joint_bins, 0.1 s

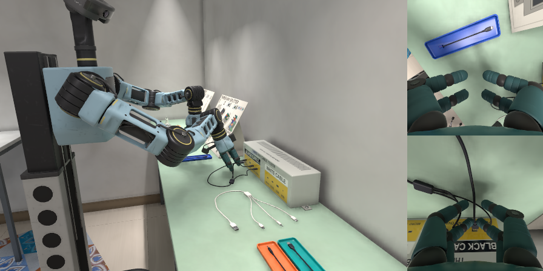R joints 53 5 -65 77 -151 85 149, 562 22 40, 41 2 -91, -1 100 2, 20, tips 19 -18 131, 19 18 131, -19 9 129, -19 -10 130. L joints 59 46 -63 112 -108 101 40, 437 173 103, 0 0 -100, 95 -32 0, 20, tips 19 18 109, 19 -18 109, -19 -18 109, -19 18 109. Torso joints 662. Base. Camera 235 -965 430, 20 95 -25, 98 -21 -3

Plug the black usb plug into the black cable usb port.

128 128 128 128 128 128 128 45 128 128 128 128 128 128 128 128 128 128 128 128 128 128 128 128 128 128 128 47 128 128 128 128 128 128 128 128 128 128 128 128 128 128 128 128
